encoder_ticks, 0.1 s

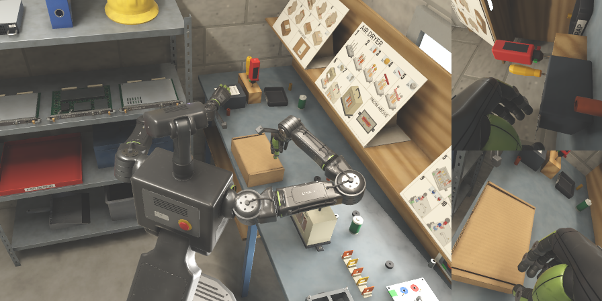R joints 117 62 -98 123 90 -70 37, 420 -194 1019, -8 -4 -100, 90 44 -9, 17, tips 15 31 124, 21 62 125, 4 63 125, -13 63 122, -27 65 109. L joints 75 23 -83 59 -11 -41 49, 789 197 936, 71 48 -52, -70 50 -51, 40, tips 15 -20 125, 21 -74 125, 4 -75 126, -13 -75 122, -27 -77 109. Torso joints 353. Base. Camera -787 -448 2121, 69 26 -67, 39 -92 4
3380,2753,931,3446,3076,1247,2473,17,15,31,124,21,62,125,4,63,125,-13,63,122,-27,65,109,2896,2309,1102,2724,1923,1585,2608,40,15,-20,125,21,-74,125,4,-75,126,-13,-75,122,-27,-77,109,353,0,0,2048

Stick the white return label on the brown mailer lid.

3380,2754,931,3446,3077,1247,2473,17,15,31,124,21,62,125,4,63,125,-13,64,121,-27,65,109,2896,2278,1108,2650,1908,1628,2619,40,15,-19,125,21,-75,125,4,-75,125,-13,-75,122,-27,-77,109,353,0,0,2048
